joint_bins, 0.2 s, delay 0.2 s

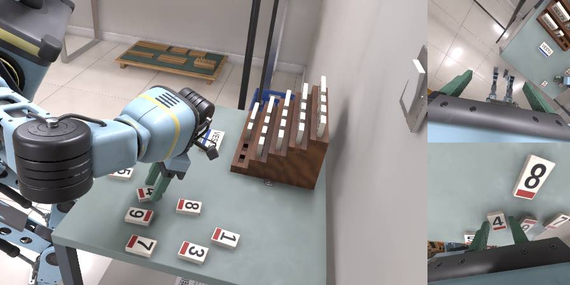R joints 141 62 -115 112 110 -97 -140, 397 -336 24, -39 -5 -92, 14 -99 0, 43. L joints 167 25 -94 73 -53 115 -125, 475 154 384, 0 0 -100, 0 -100 0, 110. Torso joints 331. Base. Camera 356 -959 594, 22 79 -58, 97 -21 8

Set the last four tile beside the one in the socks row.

127 128 128 128 127 129 128 99 128 128 128 127 128 128 128 255 128 128 128 128
